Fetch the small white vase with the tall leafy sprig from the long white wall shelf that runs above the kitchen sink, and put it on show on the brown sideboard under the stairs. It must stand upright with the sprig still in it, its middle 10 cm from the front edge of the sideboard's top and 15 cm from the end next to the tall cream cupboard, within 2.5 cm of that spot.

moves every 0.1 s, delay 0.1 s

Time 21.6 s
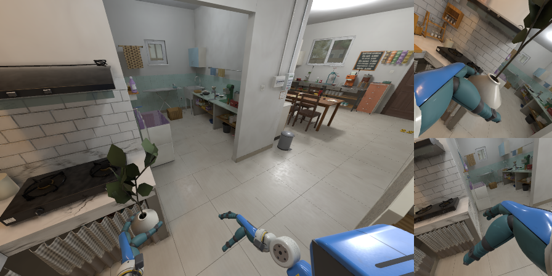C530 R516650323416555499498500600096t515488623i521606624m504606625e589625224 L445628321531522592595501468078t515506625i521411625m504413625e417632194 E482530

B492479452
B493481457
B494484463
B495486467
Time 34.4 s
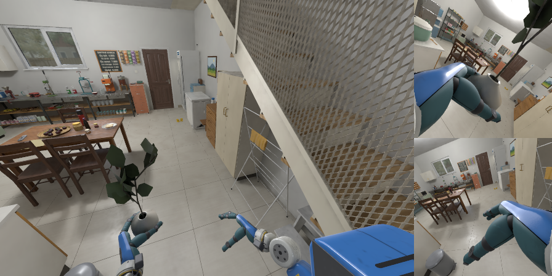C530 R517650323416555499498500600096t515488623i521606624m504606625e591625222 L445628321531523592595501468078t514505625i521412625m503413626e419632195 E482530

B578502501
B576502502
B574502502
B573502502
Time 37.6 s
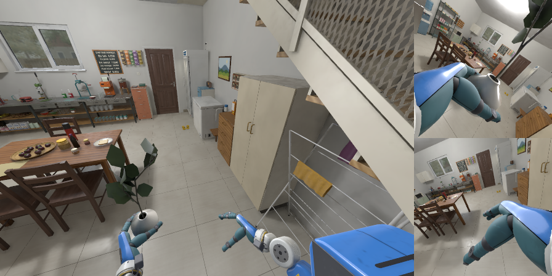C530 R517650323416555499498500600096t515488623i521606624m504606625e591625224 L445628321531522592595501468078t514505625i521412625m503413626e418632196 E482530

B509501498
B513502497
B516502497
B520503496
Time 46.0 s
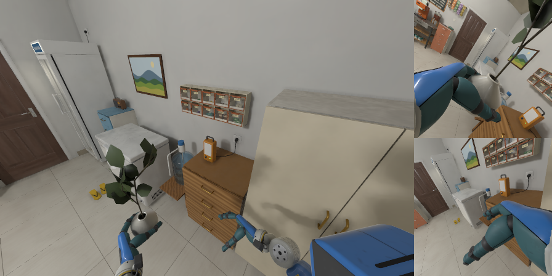C530 R516650323416555499498500600096t515488623i521606624m504606625e591625224 L445628321531522592595501468078t514505624i521412625m503413626e420632193 E482530

B547528428
B550529422
B553531418
B555531416
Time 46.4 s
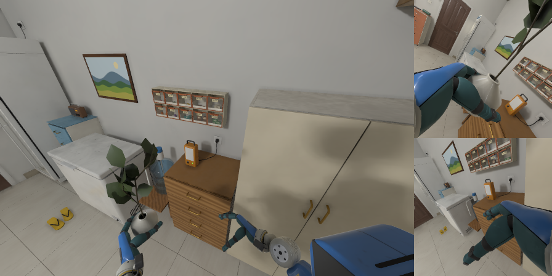C530 R517650323416555499498500600096t515488623i521606624m504606625e591625224 L445628321531522592595501468078t514505624i521412625m503413626e419632197 E482530

B557533413
B557533413
B557533414
B555531416
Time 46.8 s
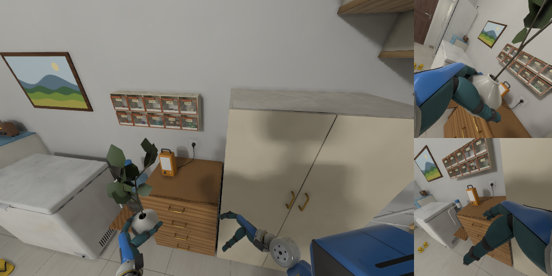C530 R517650323416555499498500600096t515488623i521606624m504606625e592625224 L445628321531522592595501468078t514505625i521412625m503413626e419632196 E482530

B552530419
B549529424
B546527430
B541524436
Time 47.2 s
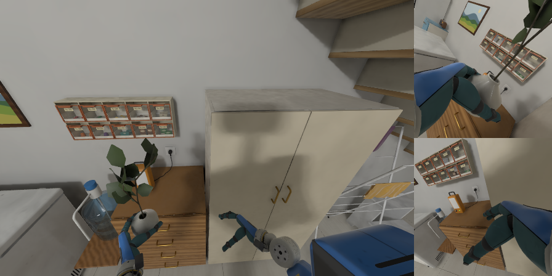C530 R517650323417555499498500600096t515488623i521606624m504606625e593625223 L446628321531522592595500468078t514505625i521412625m503413626e420632196 E482530

B537522442
B531520451
B527517459
B520513469
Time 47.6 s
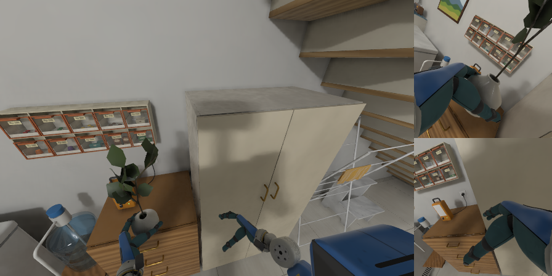C530 R517650323416555499498500600096t515488623i521606624m504606625e592624223 L446628321531522592595500468078t514505625i521412625m503413626e420632195 E482530

B513509478
B507505488
hold
hold
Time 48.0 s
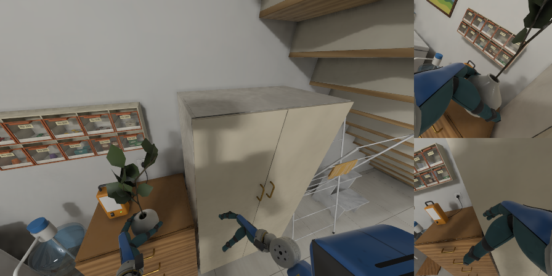C530 R517650323417555499498500600096t515488623i521606624m504606625e593624222 L446628321531522592595500468078t514505624i521412625m503413626e420632195 E482530

hold
hold
hold
hold
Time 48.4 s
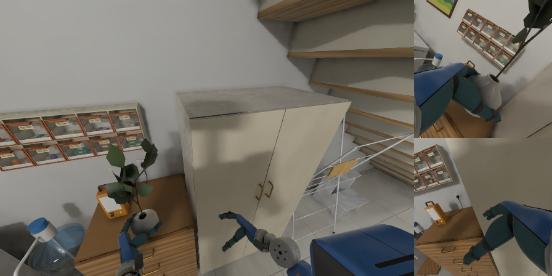C530 R516650323416555499498500600096t515488623i521606624m504606625e590625223 L445628321531522592595501468078t514505624i521412625m503413626e418632196 E482530

hold
hold
hold
hold
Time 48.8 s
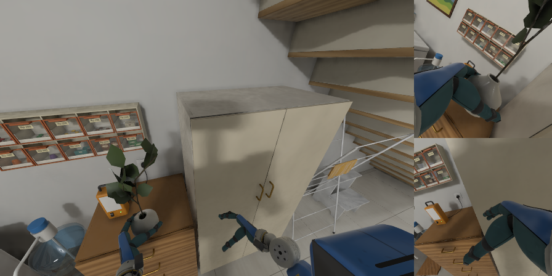C530 R517650323416555499498500600096t515488623i521606624m504606625e591625223 L445628321531522592595501468078t514505624i521412625m503413626e419632196 E482530

hold
R500501499 L500501499
R500506499e500507500 L500505499e500507500
R500511499e500513500 L500510498e500513500
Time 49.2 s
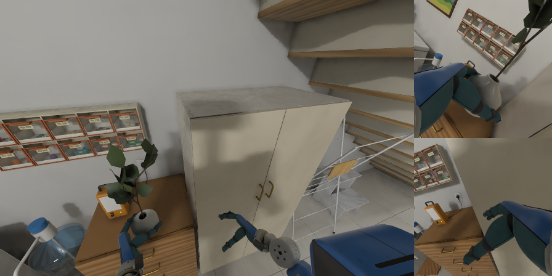C530 R517651323416555499498500600096t515488623i521606624m504606625e591625223 L445629321531522592595501468078t514505625i521412625m503413626e419632196 E482530

R500516499e500519500 L500515498e499519501
R500518499e500521500 L500519499e499520500
R500524498e500522500 L500523499e501522500
R500526499e501522500 L500525499e502523498
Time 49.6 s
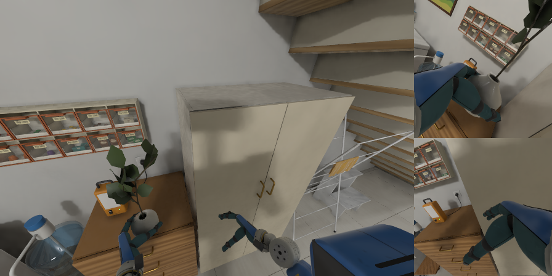C530 R517650323416555499498500600096t515488623i521606624m504606625e591624223 L445629321531522592595501468078t514505624i521412625m503413626e419631196 E482530

R501526499e501522500 L500525498e501522499
R501522499e500522500 L500522498e500522500
R500520498e500522500 L500520498e500522500
R500518499e500522500 L500518499e500522501
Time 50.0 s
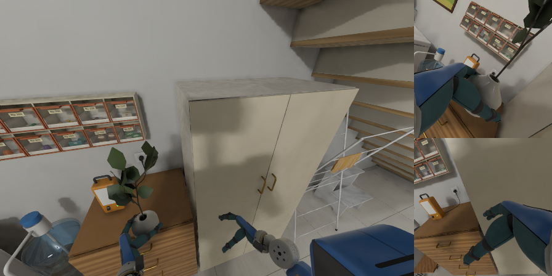C530 R517652323416555499498500600096t515488623i521606624m504606625e591625223 L445630321531522592595501468078t514505624i521412625m503413626e419632195 E482530

R500520499e500522500 L500520499e500522501
R500519499e500522500 L500519499e499521501
R500521499e500522500 L500521498e500522500
R500520499e500522500 L500519498e500522500
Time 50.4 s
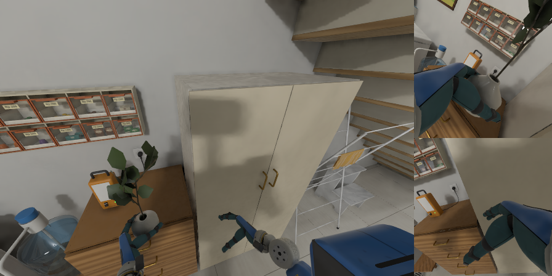C530 R517652323416555499498500600096t515488623i521606624m504606625e591624223 L445630321531522592595501468078t514505624i521412625m503413626e419631195 E482530

R500521499e500522500 L500521499e500522500
R500520498e500522500 L500519499e500522501
R500521499e500522500 L500520499e500522500
R500520499e500522500 L500519498e499522500
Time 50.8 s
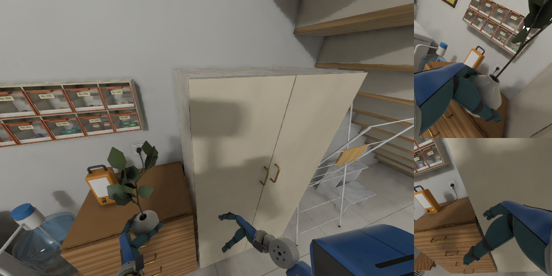C530 R517652323416555499498500600096t515488623i521606624m504606625e591625223 L445630321531522592595501468078t514505624i521412625m503413626e419632195 E482530

R500520499e500522500 L500520498e499522500
R500520499e500522500 L500520499e500522500
R501521499e500522500 L500520499e500522501
R500521499e500522500 L500521499e500522500
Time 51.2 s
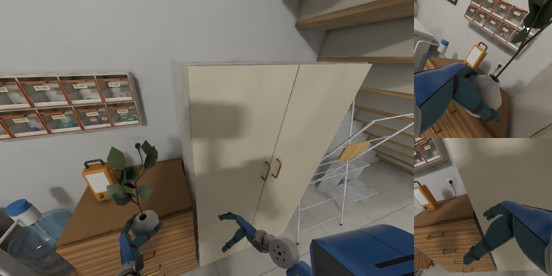C530 R517652323416555499498500600096t515488623i521606624m504606625e591625223 L445630321531522592595501468078t514505624i521412625m503413626e419632195 E482530

R500521499e500522500 L501520499e500522500
R500520499e500522500 L500520499e500522500
R500519499e500522500 L500518498e499522500
R500519499e500522499 L500519498e499522500
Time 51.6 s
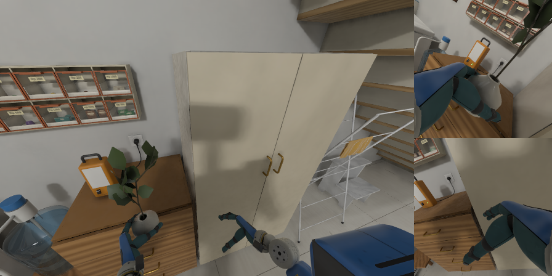C530 R517652323416555499498500600096t515488623i521606624m504606625e591625223 L445630321531522592595501468078t514505624i521412625m503413626e419632195 E482530

R500518498e500522499 L500518499e499522501
R500515499e500522499 L500515499e498522502
R500511499e500517500 L500509499e498516502
Re500508500 L500503499e499508501
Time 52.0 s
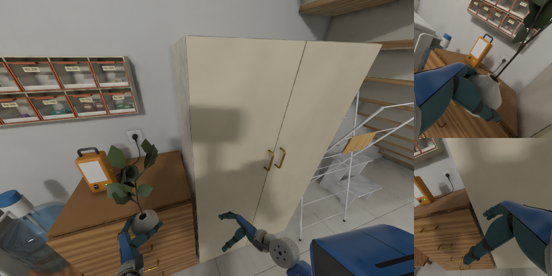C530 R517650323416555499498500600096t515488623i521606624m504606625e591625223 L445628321531522592595501468078t514505624i521412625m503413626e418632196 E482530

Le500501500
hold
hold
hold
L499500510
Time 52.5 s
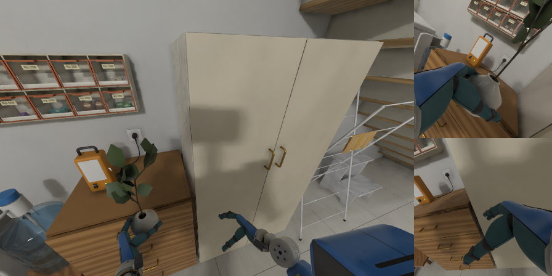C530 R517650323416555499498500600096t515488623i521606624m504606625e591625223 L445628321531522592595501468078t514505624i521412625m503413626e418632196 E482530

L498502522500501500500
L497503534e496504533
L496503540500501500500e495503539
L495503543500502500500e497502541
